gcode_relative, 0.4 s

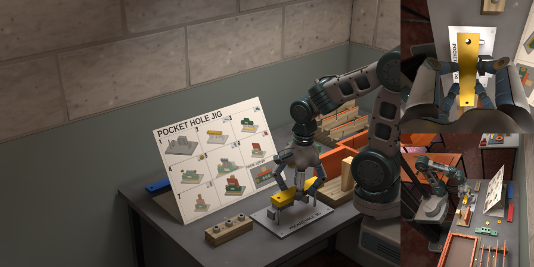R 369 172 108, 5 0 -100, 62 -78 4, 54, tips 0 -36 156, 39 0 157, 0 37 157, -37 0 157. Base. Camera -401 1237 926, 67 -60 -44, -68 -73 -4

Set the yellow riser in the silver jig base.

G91 G1 X-0.9 Y-0.3 Z-11.8 A1.9 B-2.3 C0.3 S39.0
